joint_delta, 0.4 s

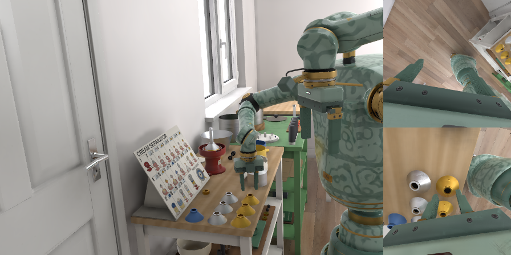R joints 73 54 -96 123 -145 92 -37, 368 -218 64, 0 0 -100, -99 12 0, 42. L joints 8 138 5 111 164 -91 45, 391 380 424, 0 0 -100, 0 -100 0, 110. Torso joints 287. Base. Camera 769 1092 662, -14 -96 -24, -98 16 -8

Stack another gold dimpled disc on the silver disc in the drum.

R468488492469481468509500 B500500500
